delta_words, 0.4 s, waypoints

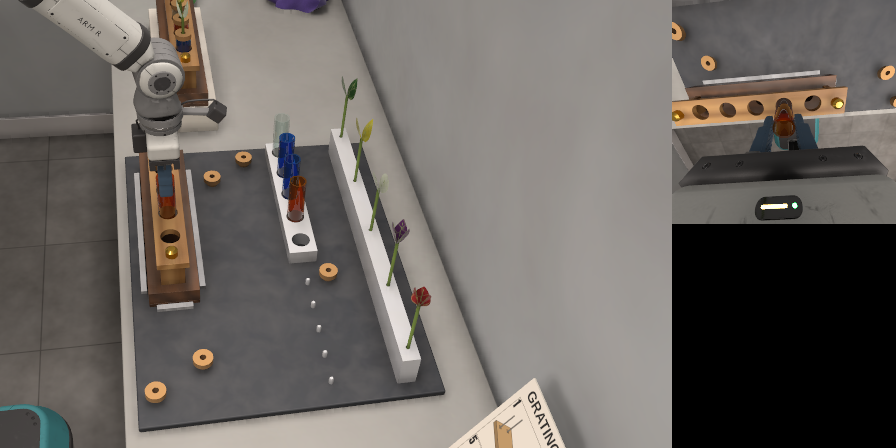R -191 973 1052, 1 100 1, 20 1 -98, 29. Base. Camera 1154, 7 70 71, 100 -9 0

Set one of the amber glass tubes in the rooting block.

R down 46 away 1 tipaway 0 close 5
